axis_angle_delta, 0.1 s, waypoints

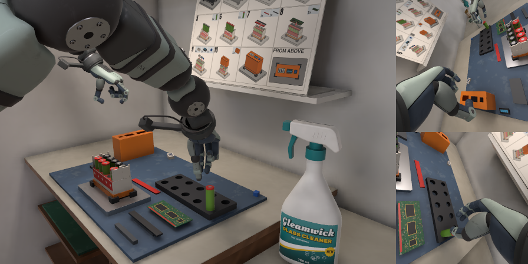R 569 -144 103, 1 0 -100, 79 61 0, 24, tips 12 21 104, 20 57 105, 5 57 105, -8 33 55. L 544 262 186, 0 0 -100, -70 71 0, 31, tips 12 -9 91, 13 -70 92, 5 -37 62, -8 -34 55. Base. Camera 192 -672 378, 55 79 -28, 81 -58 -2

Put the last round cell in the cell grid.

right position: 1.2 -1.8 -0.2; rotation: -0.89 -0.35 -0.29 0.2; gripper: 2.4; thumb: 0.0 0.0 0.0; index: 0.0 0.0 0.0; middle: 0.0 0.0 0.0; ring: 0.0 0.0 0.0
left position: 0.0 0.0 0.0; rotation: 0.48 -0.42 0.77 0.2; gripper: 3.1; thumb: 0.0 0.0 0.0; index: 0.0 0.0 0.0; middle: 0.0 0.0 0.0; ring: 0.0 0.0 0.0
base: 0.0 0.0 0.0
